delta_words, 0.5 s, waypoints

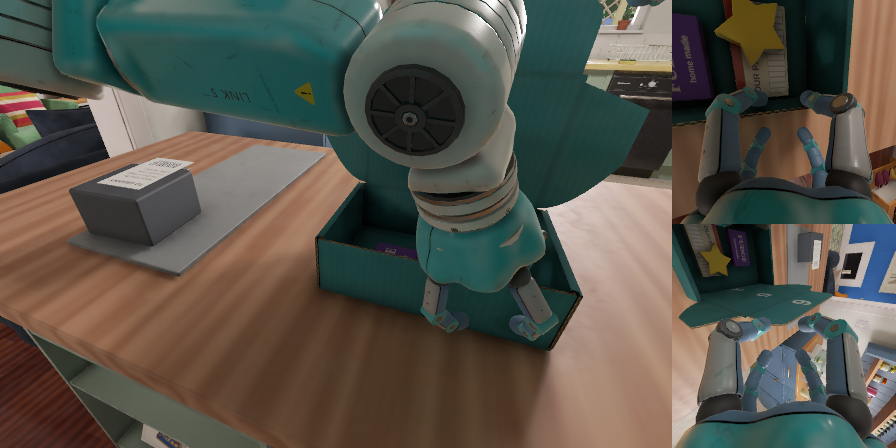R 271 -52 347, -74 62 26, -15 -53 83, 43, tips 0 -28 123, 29 0 123, 0 28 124, -29 0 123. L 138 202 205, 43 88 21, 80 -48 36, 51, tips 0 32 123, 32 0 123, 0 -32 123, -32 0 123. Base. Head 20 31. Camera 1104, 0 52 85, 100 0 0

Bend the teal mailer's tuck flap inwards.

R left 46 down 38 away 15 close 21t500511500i491500500m500489500r509500500 L right 0 open 1t500500500i500500500 B500500500
